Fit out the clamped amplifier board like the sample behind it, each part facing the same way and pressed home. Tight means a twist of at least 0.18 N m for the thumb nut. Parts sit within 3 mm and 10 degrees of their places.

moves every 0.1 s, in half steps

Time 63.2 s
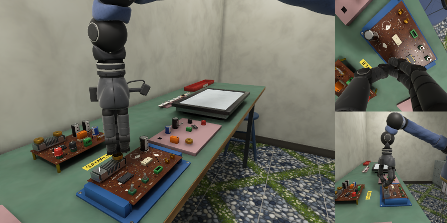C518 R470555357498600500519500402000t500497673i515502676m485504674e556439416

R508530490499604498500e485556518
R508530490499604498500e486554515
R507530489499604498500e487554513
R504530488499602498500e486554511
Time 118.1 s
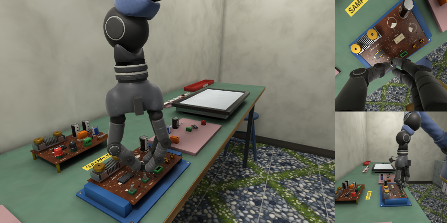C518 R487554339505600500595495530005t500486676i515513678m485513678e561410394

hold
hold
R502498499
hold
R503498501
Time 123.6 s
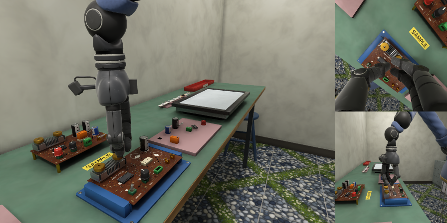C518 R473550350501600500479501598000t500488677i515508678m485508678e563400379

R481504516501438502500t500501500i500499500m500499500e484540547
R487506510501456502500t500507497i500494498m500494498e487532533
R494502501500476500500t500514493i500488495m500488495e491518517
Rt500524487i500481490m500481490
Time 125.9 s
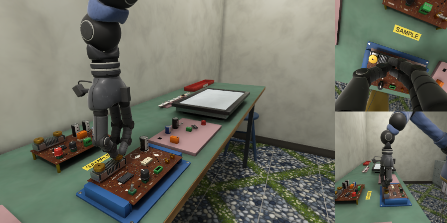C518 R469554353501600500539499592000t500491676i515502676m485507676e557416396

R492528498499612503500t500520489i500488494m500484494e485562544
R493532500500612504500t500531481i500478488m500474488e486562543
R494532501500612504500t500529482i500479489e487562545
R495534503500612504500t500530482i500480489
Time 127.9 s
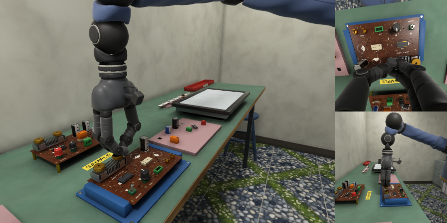C518 R471556357499600501433500426000t500494674i515498673m485501675e555448421

hold
Ri500484492
R507518484
R507508484e498498497
R507496484e504476491
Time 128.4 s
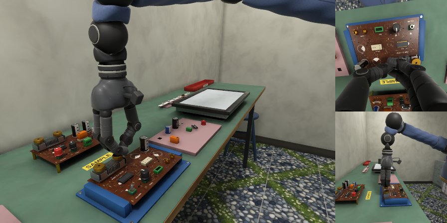C518 R471555357500600501433500426000t500494674i515498673m485501675e555447420

R506482483e509456483
R506468483e511444479
R504460491t500527484e514436477
R500468500i500482490m500481490e514448480
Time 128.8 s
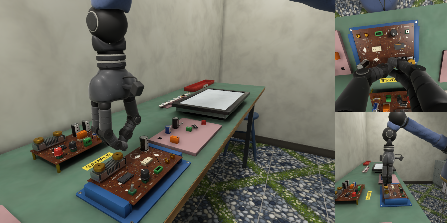C518 R472549355500600500433500425000t500495674i515500675m485501675e557436415

R499486503t500528483i500481489m500480489e507476489
Rt500527483i500482489m500481489e502496499
Rt500524485i500484491m500483491
R501498497
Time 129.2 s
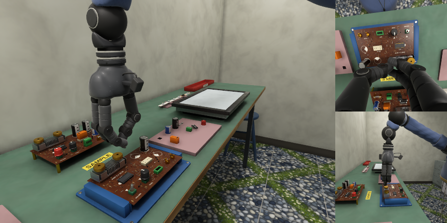C518 R472549355500600500433500426000t500495674i515500675m485501675e558432414

hold
Rt500521487i500487492m500486492
Rt500516491i500491495m500490495
Rt500511493i500494496m500493496
Rt500500499i500505502m500504502
Rt500473509i500533510m500534510
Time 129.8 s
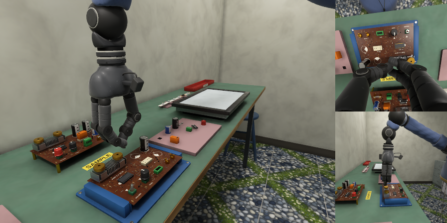C518 R472548355500600500433500426000t500493674i515503676m485503676e558432414

Rt500436510i500559511m500563510
Rt500424503i500581502m500571504
Rt500442495m500562493
Rt500468492
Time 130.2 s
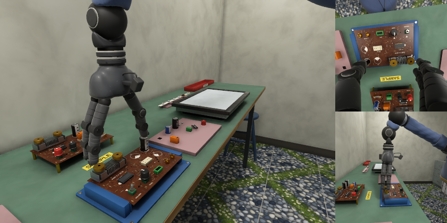C518 R472548355500600500433500426143t500416680i515583682m485582682e558432414

Ri500514494m500518494
Rt500493497i500506497
R502498499t500501498i500500498m500498499
R509490507501486506500t500511499i500489499m500488500
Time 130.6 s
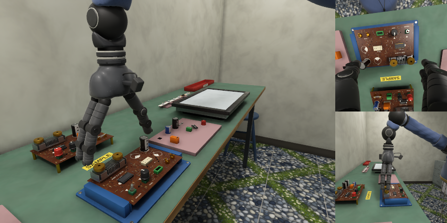C518 R472548355500600500434500425152t500410677i515589679m485589679e558432414

R518482517502466515500
R530480531507442524500t500511500i500491499m500490499
R538486540513424529500t500508500i500490499m500491499e580462559
R543490544521414532500t500507500i500489500m500490500e585458556
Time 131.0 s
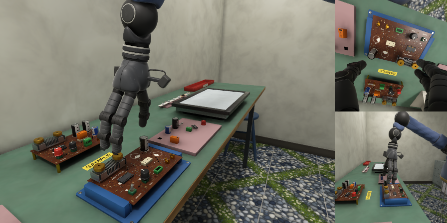C518 R478546363481598503473497404127t500424677i515574678m485574678e570425424

R545492548527412530500t500505500i500489500m500489500e587464555
R545496548536412525500t500506500i500488500m500489500e580470548
R543498549541412522500t500507500i500488500m500489500e575474539
R543498549547412516500t500507500i500488500m500489500e569476533
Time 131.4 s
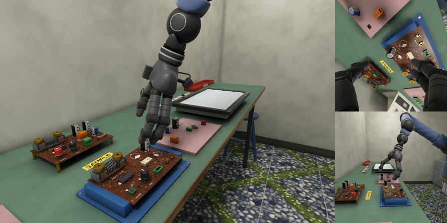C518 R487545373459591508534524409106t500431677i515560678m485561678e587418433

R544498550550414510500t500508500i500488500m500489500e564478529
R543500549548416499500t500508499i500488499m500489499e556480523
R543500549550418491500t500509499i500488494m500489497e550480517
R540500548550418486500t500509499i500488488m500488491e545480513
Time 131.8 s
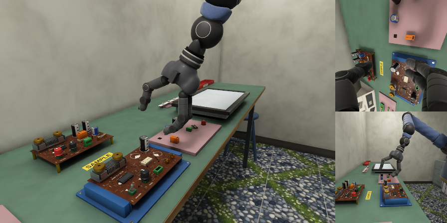C518 R496545384453587513577548458082t500441676i515544675m485547676e599412437

R540500548548418483500t500509500i500487484m500487486e544482511
R540500548549420480500t500510500i500489488m500487485e541482510
R540502548547422481500t500512492i500497493m500489490e540486509
R538504547547422481500t500512488i500497498m500497496e538488510
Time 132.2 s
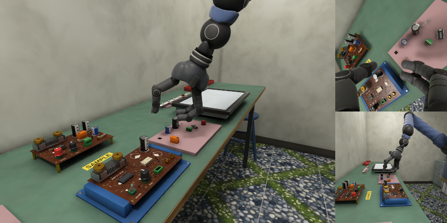C518 R504546395455588516588541524054t500455672i515533660m485531661e608408439

R538502547544422480500t500512484i500497500m500497499e540488509
R537502546542422477500t500511489i500497500e538490510
R537502546536424471500t500508498i500497499m500495499e535490507
R534504545531424465500t500496504i500499500m500499500e527488502
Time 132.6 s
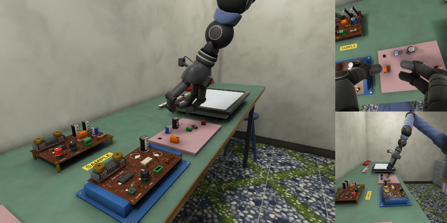C518 R512547405461590517563513576039t500468661i515530660m485529660e616405440

R533504543524424462500t500499499e522490501
R533504543519424461500t500501496e515492498
R533506543514424461500t500504496e511494498
R531508544508422463500e502496496
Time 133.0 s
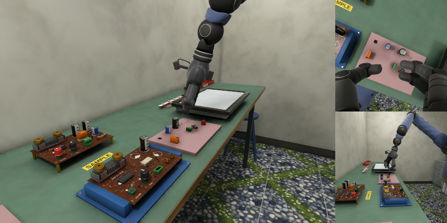C518 R519549414478597511513492599039t500467659i515529660m485529660e620402439

R531510544503422463500t500502500
R531510544498422466500
R527514537496430470500
R521516527494446478500e484526516
